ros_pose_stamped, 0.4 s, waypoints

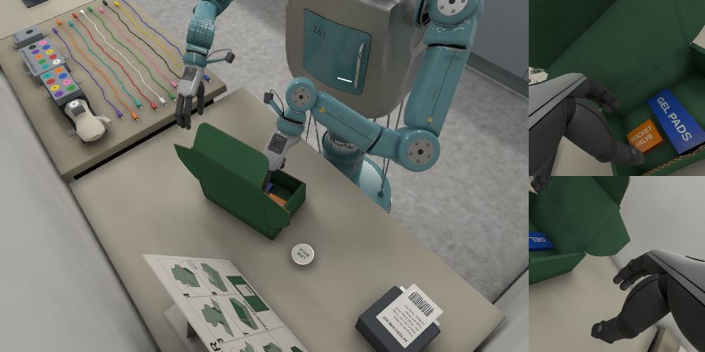R 458 -229 940, 29 11 -95, 88 36 31, 67, tips 15 6 124, 21 88 126, 4 87 126. L 472 68 927, 1 -4 -100, -99 -17 0, 72, tips 15 -3 125, 21 -88 127, 4 -92 125. Base. Camera 864 461 1700, -40 -43 -81, -65 75 -8
right_pose: {position: {x: 0.4582, y: -0.2293, z: 0.9400}, orientation: {x: 0.551, y: 0.820, z: 0.128, w: 0.088}}
right_gripper: {position: 0.0670}
right_thumb: {thumb_x: 0.0151, thumb_y: 0.0058, thumb_z: 0.1245}
right_index: {index_x: 0.0207, index_y: 0.0881, index_z: 0.1256}
right_middle: {middle_x: 0.0044, middle_y: 0.0875, middle_z: 0.1257}
left_pose: {position: {x: 0.4722, y: 0.0680, z: 0.9266}, orientation: {x: 0.764, y: -0.645, z: 0.016, w: 0.012}}
left_gripper: {position: 0.0721}
left_thumb: {thumb_x: 0.0150, thumb_y: -0.0027, thumb_z: 0.1251}
left_index: {index_x: 0.0208, index_y: -0.0877, index_z: 0.1266}
left_middle: {middle_x: 0.0038, middle_y: -0.0919, middle_z: 0.1255}
base: {forward: 0.0000, left: 0.0000, turn_left: 0.000}

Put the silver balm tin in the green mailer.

right_pose: {position: {x: 0.4582, y: -0.2290, z: 0.9402}, orientation: {x: 0.551, y: 0.820, z: 0.128, w: 0.089}}
right_gripper: {position: 0.0674}
right_thumb: {thumb_x: 0.0152, thumb_y: 0.0060, thumb_z: 0.1245}
right_index: {index_x: 0.0207, index_y: 0.0886, index_z: 0.1256}
right_middle: {middle_x: 0.0044, middle_y: 0.0877, middle_z: 0.1257}
left_pose: {position: {x: 0.4813, y: 0.1945, z: 0.9217}, orientation: {x: 0.792, y: -0.609, z: 0.029, w: 0.024}}
left_gripper: {position: 0.0798}
left_thumb: {thumb_x: 0.0150, thumb_y: 0.0004, thumb_z: 0.1245}
left_index: {index_x: 0.0213, index_y: -0.0945, index_z: 0.1258}
left_middle: {middle_x: 0.0039, middle_y: -0.0935, middle_z: 0.1250}
